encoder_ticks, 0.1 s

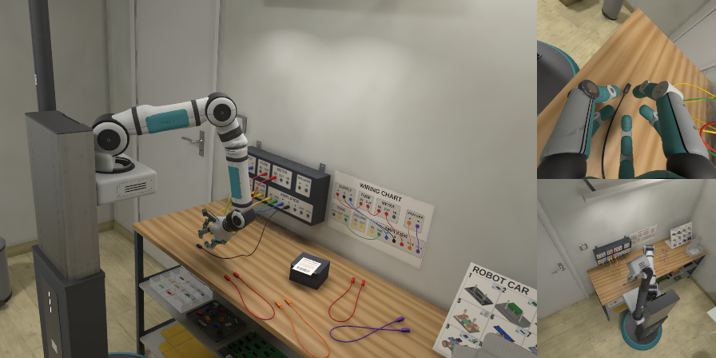R joints 29 68 102 -128 -56 118, 445 -29 850, -3 77 -64, 96 -16 -24, 42, tips 0 -29 147, 27 -9 147, 17 24 147, -17 23 146, -28 -9 147. Torso joints 844. Base. Camera -532 -1284 1688, 68 65 -34, 72 -69 9
2382,2827,3206,593,1414,3392,42,0,-29,147,27,-9,147,17,24,147,-17,23,146,-28,-9,147,844,0,0,2048

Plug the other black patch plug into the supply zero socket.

2350,2851,3201,639,1430,3378,42,0,-29,147,28,-9,146,18,24,147,-17,24,147,-27,-9,147,844,0,0,2048
